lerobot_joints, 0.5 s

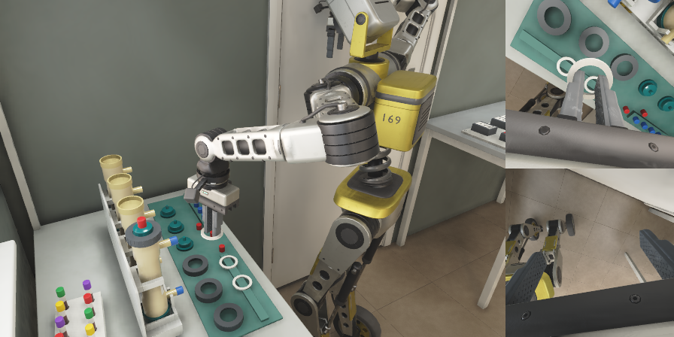R joints 8 120 25 122 -51 101 -148, 275 -318 1226, 3 -7 -100, 13 -99 7, 110. L joints 72 126 -90 129 -94 71 -88, 179 490 969, 3 5 -100, 100 -4 3, 14. Torso joints 464. Base. Camera -291 1003 1503, 50 -72 -48, -82 -58 1
{"right_j1.pos": 8.3, "right_j2.pos": 119.7, "right_j3.pos": 25.4, "right_j4.pos": 122.1, "right_j5.pos": -50.5, "right_j6.pos": 100.6, "right_j7.pos": -147.6, "right_grip.pos": 100, "left_j1.pos": 72.1, "left_j2.pos": 126.1, "left_j3.pos": -90.2, "left_j4.pos": 129.1, "left_j5.pos": -94.4, "left_j6.pos": 70.6, "left_j7.pos": -87.9, "left_grip.pos": 13, "t1.pos": 464.2, "forward.pos": 0.0, "left.pos": 0.0, "turn_left.pos": 0.0}

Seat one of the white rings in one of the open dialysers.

{"right_j1.pos": 8.2, "right_j2.pos": 119.6, "right_j3.pos": 25.3, "right_j4.pos": 122.3, "right_j5.pos": -50.7, "right_j6.pos": 100.4, "right_j7.pos": -147.5, "right_grip.pos": 100, "left_j1.pos": 74.0, "left_j2.pos": 110.6, "left_j3.pos": -71.6, "left_j4.pos": 115.3, "left_j5.pos": -89.5, "left_j6.pos": 88.4, "left_j7.pos": -100.8, "left_grip.pos": 15, "t1.pos": 465.4, "forward.pos": -0.1, "left.pos": 0.0, "turn_left.pos": 0.0}
